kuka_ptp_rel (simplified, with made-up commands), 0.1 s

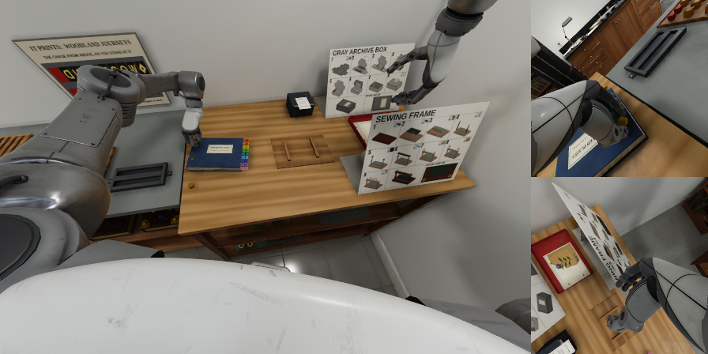R joints 110 70 -106 86 -69 78 -9, 666 -275 1236, 54 36 -76, -53 -55 -64, 60, tips 12 13 134, 25 88 135, 7 89 136, -11 89 131. L joints 73 46 -104 36 -62 100 -2, 627 404 931, 1 0 -100, 100 0 1, 14, tips 16 -35 133, 25 -67 134, 6 -63 134, -11 -44 66. Torso joints 827. Base. Head 9 57. Camera 126 11 1511, 53 9 -84, 16 -99 0

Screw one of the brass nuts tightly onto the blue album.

R: PTP_REL {A1 -0.05, A2 -0.02, A3 -0.01, A4 0.01, A5 -0.02, A6 -0.05, A7 0.02}
R: GRIP(59.2)
L: PTP_REL {A1 1.66, A2 0.11, A3 -2.88, A4 3.01, A5 -1.69, A6 -1.64, A7 -3.83}
L: GRIP(0.1)
L: SET_thumb({thumb_x -0.9, thumb_y 6.7, thumb_z 2.9})
L: SET_index({index_x 0.7, index_y -3.4, index_z 1.0})
L: SET_middle({middle_x 0.4, middle_y -3.8, middle_z 0.8})
L: SET_ring({ring_x 0.0, ring_y -1.0, ring_z -1.2})
